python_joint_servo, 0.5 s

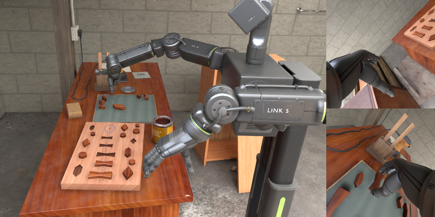R joints 98 44 -127 55 74 -72 102, 616 -500 65, 1 -1 -100, 13 -99 1, 48, tips 13 9 105, 20 69 106, 5 69 105, -8 33 51, -18 33 46. L joints 47 127 -40 123 112 -50 9, 353 445 272, 0 0 -100, -100 0 0, 81, tips 13 10 103, 18 -89 104, 3 -90 105, -11 -90 102, -24 -88 86. Torso joints 789. Base. Camera 393 1040 720, -3 -90 -44, -100 1 4
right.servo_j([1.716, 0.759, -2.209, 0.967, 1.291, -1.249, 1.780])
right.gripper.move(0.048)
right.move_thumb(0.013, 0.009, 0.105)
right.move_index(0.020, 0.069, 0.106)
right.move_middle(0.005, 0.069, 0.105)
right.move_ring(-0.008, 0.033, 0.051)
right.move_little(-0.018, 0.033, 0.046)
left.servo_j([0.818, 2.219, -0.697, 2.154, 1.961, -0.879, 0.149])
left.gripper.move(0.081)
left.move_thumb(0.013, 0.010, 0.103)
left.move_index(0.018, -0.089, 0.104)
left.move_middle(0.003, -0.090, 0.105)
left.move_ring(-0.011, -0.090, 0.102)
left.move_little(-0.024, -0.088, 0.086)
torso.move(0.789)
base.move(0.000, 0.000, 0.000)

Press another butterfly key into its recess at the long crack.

right.servo_j([1.848, 0.794, -2.220, 1.446, 1.150, -1.264, 1.851])
right.gripper.move(0.033)
right.move_thumb(0.013, 0.021, 0.103)
right.move_index(0.019, 0.063, 0.105)
right.move_middle(0.005, 0.064, 0.104)
right.move_ring(-0.008, 0.034, 0.049)
right.move_little(-0.018, 0.034, 0.044)
left.servo_j([0.818, 2.219, -0.696, 2.153, 1.960, -0.879, 0.150])
